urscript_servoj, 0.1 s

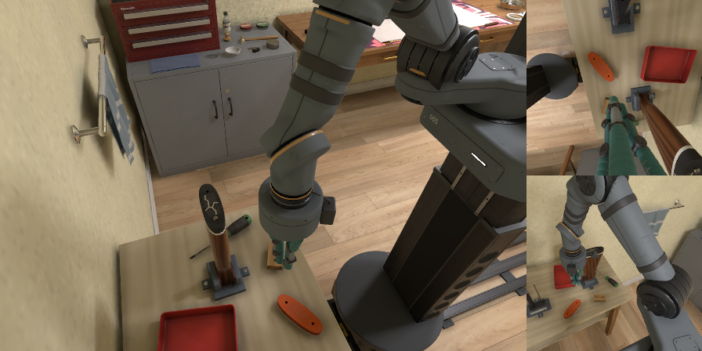R joints 11 -36 44 113 -8 28 -110, 527 115 211, -1 -1 -100, 78 62 -1, 8. Torso joints 926. Base. Camera 656 417 777, -19 -68 -71, -96 27 0
servoj([0.1949, -0.6309, 0.7613, 1.9707, -0.1311, 0.4886, -1.9263])
rq_move(239)
set_torso([0.926])
set_base([0.000, 0.000, 0.0000])

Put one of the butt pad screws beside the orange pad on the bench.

servoj([0.1524, -0.6787, 0.8877, 2.0055, -0.0552, 0.2948, -1.7325])
rq_move(255)
